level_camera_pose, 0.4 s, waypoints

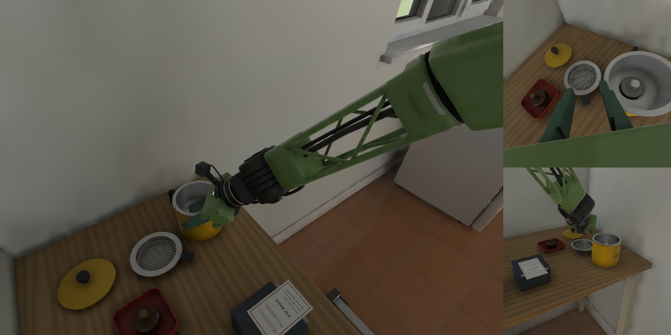R -148 514 414, -75 66 9, 12 0 99, 41. Base. Camera 660, 0 65 76, 100 -1 0
R463628353425566509512500599041 B500500500

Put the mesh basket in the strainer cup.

R463636348420559509512500599041
